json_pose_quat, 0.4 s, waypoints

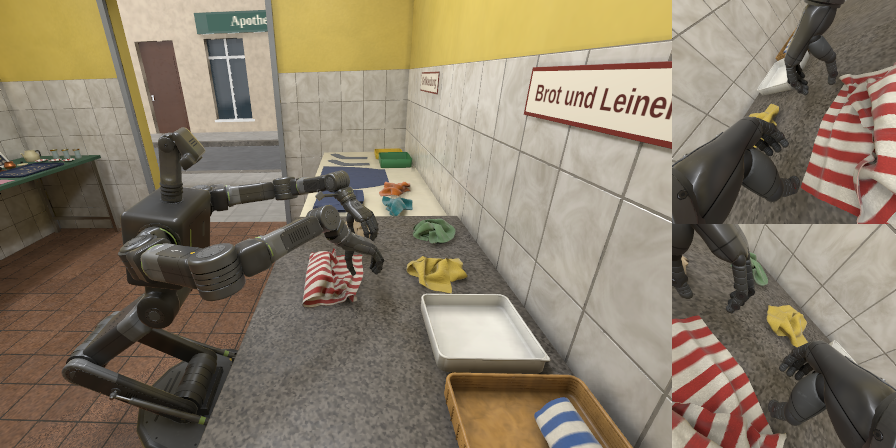R 654 -157 72, 8 2 -100, 97 25 8, 46, tips 15 17 124, 21 77 126, 4 77 126, -12 78 122, -28 80 109. L 663 21 82, 8 -10 -99, -65 75 -13, 46, tips 15 -16 124, 21 -77 125, 4 -78 126, -12 -78 122, -28 -80 109. Base. Camera 564 -1005 604, 1 91 -41, 100 -3 -3
{"right": {"position": [0.654, -0.157, 0.072], "rotation": [0.024, 0.612, 0.789, 0.034], "gripper": 0.046, "thumb": [0.015, 0.017, 0.124], "index": [0.021, 0.077, 0.126], "middle": [0.004, 0.077, 0.126], "ring": [-0.012, 0.078, 0.122], "little": [-0.028, 0.080, 0.109]}, "left": {"position": [0.663, 0.021, 0.082], "rotation": [0.022, -0.351, 0.934, -0.060], "gripper": 0.046, "thumb": [0.015, -0.016, 0.124], "index": [0.021, -0.077, 0.125], "middle": [0.004, -0.078, 0.126], "ring": [-0.012, -0.078, 0.122], "little": [-0.028, -0.080, 0.109]}, "base": [0.000, 0.000, 0.000]}

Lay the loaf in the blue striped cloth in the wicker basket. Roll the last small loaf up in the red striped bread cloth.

{"right": {"position": [0.655, -0.157, 0.034], "rotation": [0.023, 0.611, 0.791, 0.035], "gripper": 0.045, "index": [0.021, 0.078, 0.125], "little": [-0.027, 0.080, 0.109]}, "left": {"position": [0.660, 0.016, 0.036], "rotation": [0.016, -0.358, 0.933, -0.039], "index": [0.021, -0.078, 0.125], "ring": [-0.012, -0.078, 0.121]}}
